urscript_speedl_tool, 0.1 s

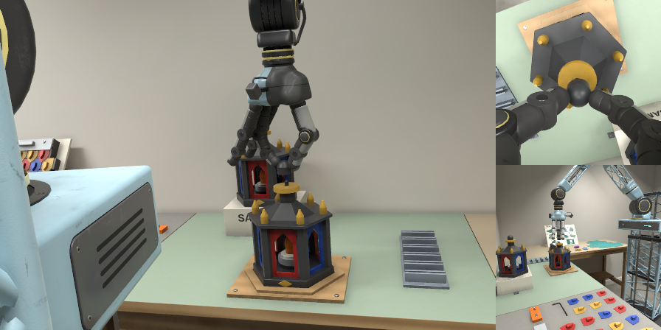R 56 175 900, -1 100 2, -80 -2 60, 18, tips 0 -21 176, 30 103 174, 0 20 177, -30 107 171. Camera 423, -2 20 98, 100 8 0

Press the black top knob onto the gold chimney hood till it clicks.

speedl(in_tool([-0.007, -0.005, 0.040, 0.00, 0.00, 0.00]), a=5)
rq_move(248)
set_thumb([0.000, 0.000, 0.000])
set_index([0.000, 0.000, 0.000])
set_middle([0.000, 0.000, 0.000])
set_ring([0.000, 0.000, 0.000])
